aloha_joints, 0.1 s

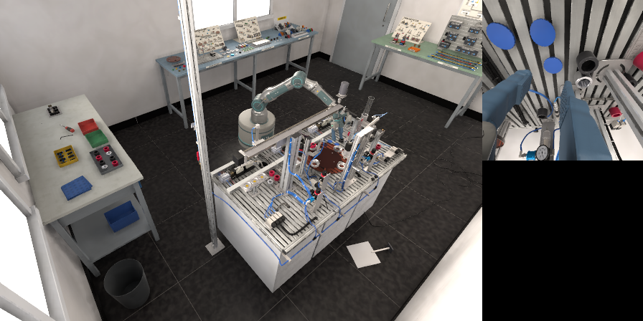R joints -31 42 83 -18 34 61, 677 334 876, 41 4 -91, 26 95 16, 51. Torso joints 89. Base. Camera 1568 -1380 2240, -58 45 -68, 61 79 0
[-0.536, 0.738, 1.447, -0.314, 0.590, 1.066, 0.57, 0.089, 0.000, 0.000, 0.000]

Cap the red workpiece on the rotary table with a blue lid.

[-0.535, 0.759, 1.441, -0.320, 0.578, 1.072, 0.57, 0.089, 0.000, 0.000, 0.000]
